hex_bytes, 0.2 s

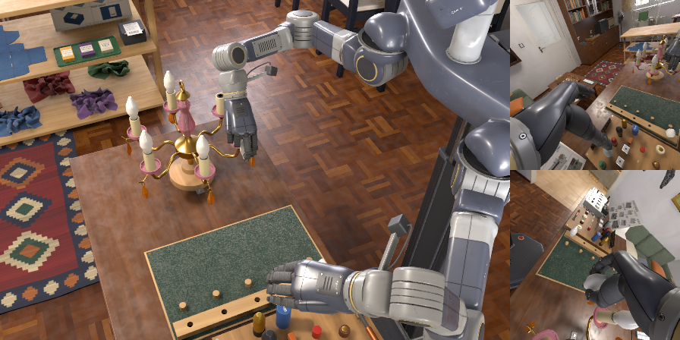R -20 974 1030, -1 100 0, 25 0 -97, 28, tips 15 26 124, 24 68 125, 7 69 125, -10 42 56, -22 42 51. L 93 785 498, -7 91 42, 97 16 -20, 96, tips 15 12 123, 21 -106 124, 4 -106 125, -13 -107 122, -28 -104 102. Base. Camera 1217, 0 72 70, 100 0 0

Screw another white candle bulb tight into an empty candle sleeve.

83F5AE75F7EF803665DDB800800800800800800800800800800800800800800800800800800800800800000800800800800800800800800800800800800800800800800800800
